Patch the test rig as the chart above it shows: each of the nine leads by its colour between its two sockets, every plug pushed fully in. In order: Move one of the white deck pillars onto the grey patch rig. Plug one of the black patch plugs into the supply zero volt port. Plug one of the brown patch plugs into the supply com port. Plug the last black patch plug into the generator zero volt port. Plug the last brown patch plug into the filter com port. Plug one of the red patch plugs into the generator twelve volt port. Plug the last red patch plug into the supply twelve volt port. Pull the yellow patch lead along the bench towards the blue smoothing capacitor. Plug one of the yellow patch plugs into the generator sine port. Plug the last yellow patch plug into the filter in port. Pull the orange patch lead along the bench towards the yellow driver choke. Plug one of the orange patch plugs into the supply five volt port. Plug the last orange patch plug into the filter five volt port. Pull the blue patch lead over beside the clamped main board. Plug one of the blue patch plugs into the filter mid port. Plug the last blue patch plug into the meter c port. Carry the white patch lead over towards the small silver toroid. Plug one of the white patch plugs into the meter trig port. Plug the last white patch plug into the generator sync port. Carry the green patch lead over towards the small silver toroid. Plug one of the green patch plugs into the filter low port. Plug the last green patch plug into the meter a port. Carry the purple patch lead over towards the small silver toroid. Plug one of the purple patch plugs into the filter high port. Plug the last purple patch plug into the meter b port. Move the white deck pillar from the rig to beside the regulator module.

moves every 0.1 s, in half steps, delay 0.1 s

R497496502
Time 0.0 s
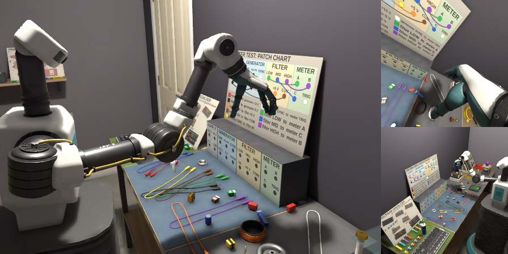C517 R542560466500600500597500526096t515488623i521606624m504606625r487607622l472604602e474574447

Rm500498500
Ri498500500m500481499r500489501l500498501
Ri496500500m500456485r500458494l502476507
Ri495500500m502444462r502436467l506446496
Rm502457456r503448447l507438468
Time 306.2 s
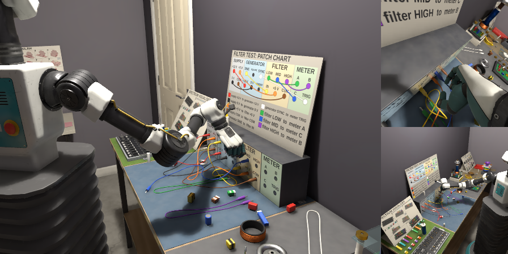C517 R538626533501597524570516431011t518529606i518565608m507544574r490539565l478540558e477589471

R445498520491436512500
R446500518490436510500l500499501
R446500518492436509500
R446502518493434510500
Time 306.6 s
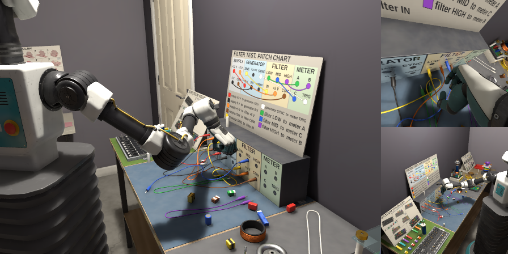C517 R527625537485598515592519466011t518529606i518565608m507544574r490540566l479540559e478588465

R445504516494434509500
R446504515496436508500
R445504513497436510500
R444506514498436511500
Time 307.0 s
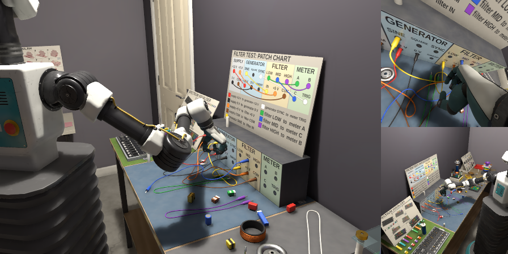C517 R517627540476597501597524508011t518529606i518565608m507544574r490540566l478539560e479587460

R444506512501436512500
R442508513502436513500
R443508510502436513500
R439510508505436514500
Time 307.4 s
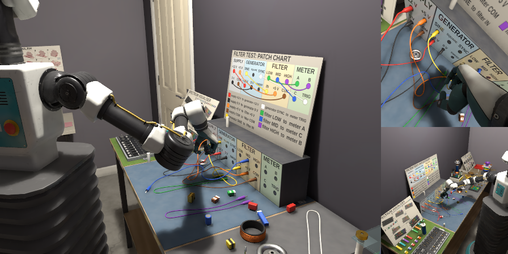C517 R506628541471595489582531549011t518529606i518565608m507544574r490540566l478539560e481583455

R439510505505436514500
R440512502506436515500
R440514500506436515500
R441516494506438515500
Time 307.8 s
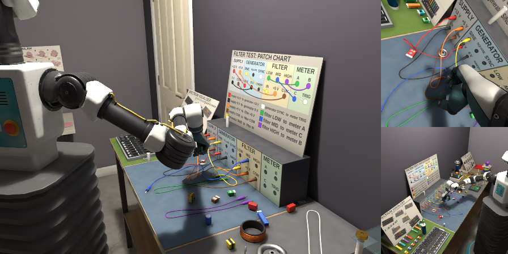C517 R494631542469593478550535579011t518529606i518565608m507544574r490540566l478539560e482581453

R440518490505438514500
R440520487505436514500
R440520487505436514500
R442520486507436512500
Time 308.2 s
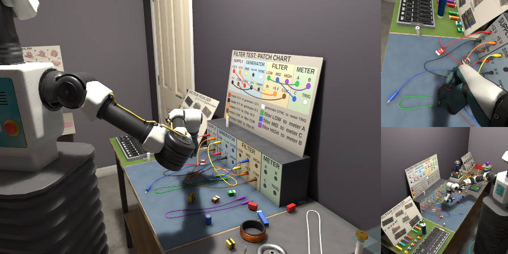C517 R482635540472591469508535593011t518529606i518565608m507544574r490540566l478539560e481583453

R442518486507436512500
R444518484508436511500
R445516486508436511500
R446514488510438513500
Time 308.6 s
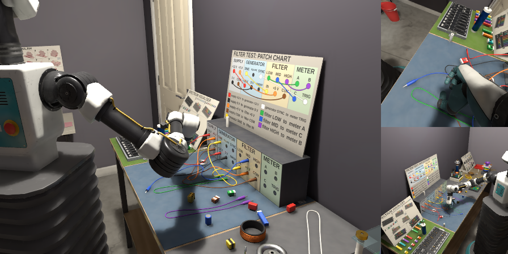C517 R471639536480590462464529589011t518529606i518565608m507544574r490540566l478539560e476590456

R446514490512438513500
R446514490514438515500
R447512492515438516500
R451512494515440516500
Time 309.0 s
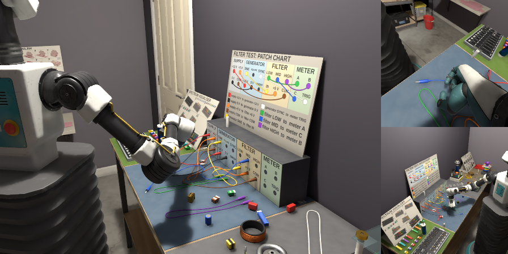C517 R461643534488592463427517567011t518529606i518565608m507544574r490540566l478539560e469598461

R452514496516444515500
R462518499514458512500
R472520499510470510500
R484514499505484506500
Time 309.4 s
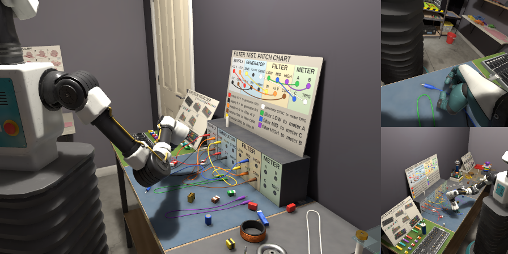C517 R452646533491595469407503536011t518529606i518565608m507544574r490540566l478539560e461604466

hold
hold
hold
hold
R494506489499498498500
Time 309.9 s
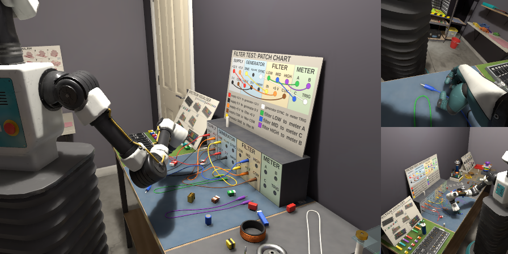C517 R451648533490595470405500530011t518529606i518565608m507544574r490540566l478539560e458606468

R489516478499496498500
R482528466500494500500
R481534461502492499500
R485534469
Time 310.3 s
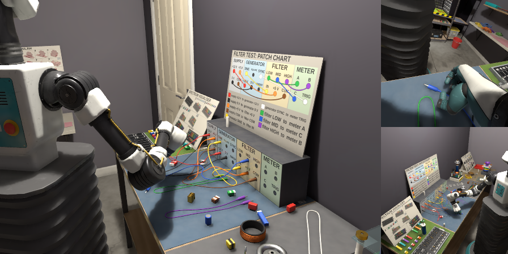C517 R449652530492595470404500528011t518529606i518565608m507544574r490540566l478539560e457607465

R490530480
R494526492
R498520497
R498510501
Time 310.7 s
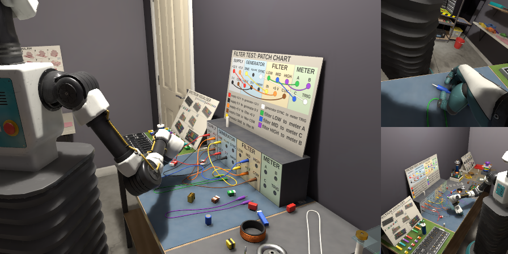C517 R447658525493595470403500525011t518529606i518565608m507544574r490540566l478539560e454609461

hold
hold
Rt499505501i500496501
hold
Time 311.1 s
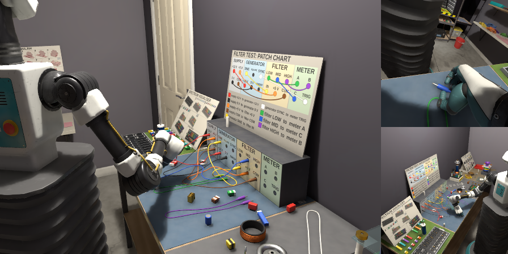C517 R447659525493595470403501525011t518529606i518565607m507544574r490540566l478539560e454609461

hold
Ri500495500
R497504500498500501500t499502500
Rt499502500i500495500
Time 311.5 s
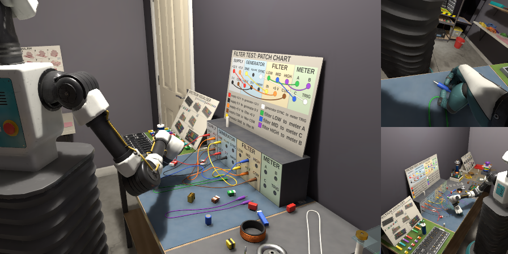C517 R447659525493595470403501525005t518533606i518560608m507544574r490540566l478539560e454609461

Rt499497500i500495500
R497504500t499500500i500499500
Rt500503499i501497499m500500499r500500499l500500498
Rt500507498i501496498m500500497r500500497l501500497
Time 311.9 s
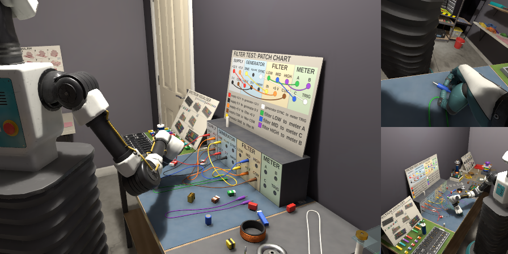C517 R447659525493595470403500525004t518532606i519557607m507544574r490540566l478539560e453609461

Ri501495498
Rt500506498m500500497r500500497l501501497
Rm500500497r500500497
Ri501495498m500500497l501501498
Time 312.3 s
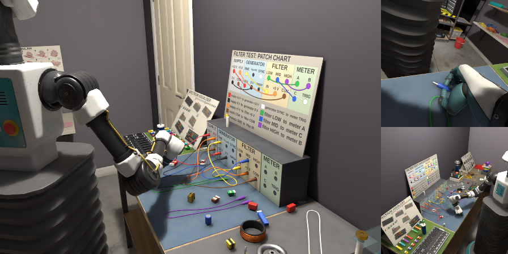C517 R447659525492595470403500525001t518534605i519557607m507544570r490540563l479539556e453609461

Rm500500497r500500497l500500498
hold
R497498500t500510495i501490495m500500497r500501497l500500498
R497492500t501517491i502485491l500501498
R498482501t502519489i504483489m500500497
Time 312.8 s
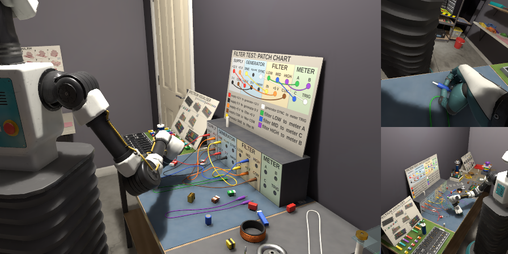C517 R447659525492595470403500525000t518535605i519556607m507544566r490541559l479540553e454609461

R498474501t502515493i503486492m500501498r499501498
R506468501500508500500t501510496i502490495m500501498l500501498
R518466501502520499500t501508497i502492496m500501498
R535464504502534499500t501508496r500501499
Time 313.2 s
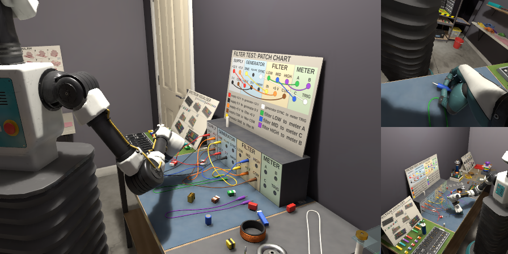C517 R448655525492595470404500528000t518535606i520556608m507545563r490542557l478541551e456607460

R548458507500548500500t502509495i500490495r500502499
R552456509497556500500t502512494i501489494
R551456512495558496500t502513492i501487492
R551462512491558492500t503515491i499486491
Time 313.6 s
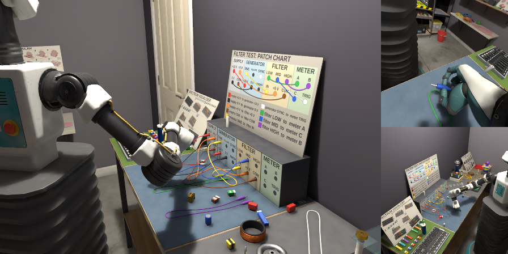C517 R457647527483595473418502558000t517535606i525555608m507545562r490543556l478542550e472594451

R551464512486556488500t504517489i496486490
R551468512482556486500t504515491i501486491
R546472511481552484500t503514492i503487492
R542476509481552481500t502510495i501491494l500501500
